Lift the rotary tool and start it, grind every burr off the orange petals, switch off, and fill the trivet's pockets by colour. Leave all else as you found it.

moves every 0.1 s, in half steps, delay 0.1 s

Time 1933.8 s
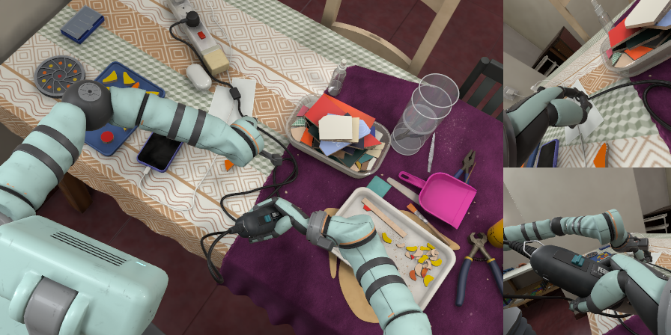C564 R522752337412536469464491593014t512514606i521547604m505532591e578711263 L522779396500600500489500401000t528434579i524408602m505466554e446717379

L486498502493532498500
L481498503490542498500
L479498502487548498500
L480500501487552498500
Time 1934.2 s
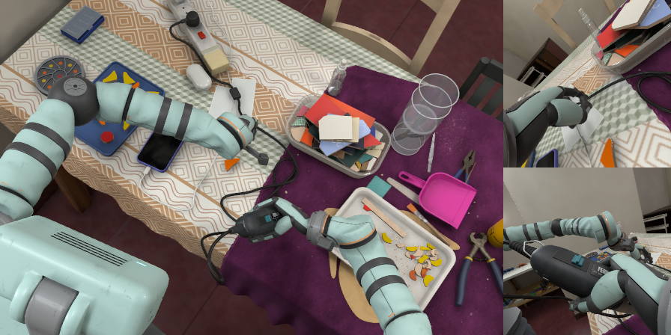C564 R522752337412536469464491593014t512514606i521547604m505532591e578712263 L519779397500600495467495406000t528434579i524408602m505466554e438717382

L480500501486554499500
L479500502486554499500
L479498502486554499500
L480498504487554498500
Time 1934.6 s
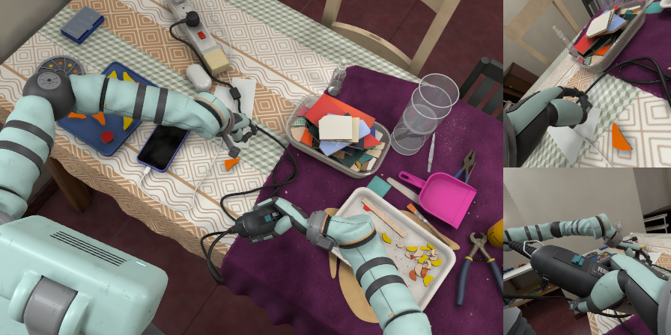C564 R522752337412536469464491593014t512514606i521547604m505532591e578712263 L515780397497599485433487427000t528434579i524408602m505466554e427718384

L481500503487554498500
L480500501486552499500
L480500501486554499500
L482498500487554498500
